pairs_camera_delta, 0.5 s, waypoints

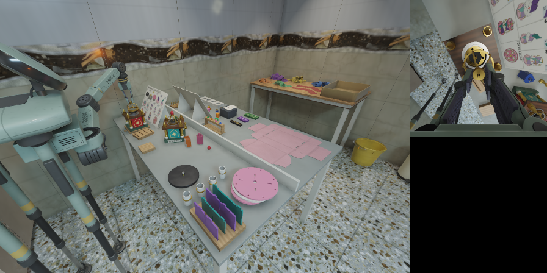R -591 -284 1346, 9 84 53, 95 -23 21, 22. Base. Camera 663, -4 -86 -51

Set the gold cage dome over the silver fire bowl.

position x=-8 y=+7 z=+20 rotation rx=-1.3 ry=-1.6 rz=+1.9 grip=-8 | base forward=+0 left=+0 turn_left=+0.0
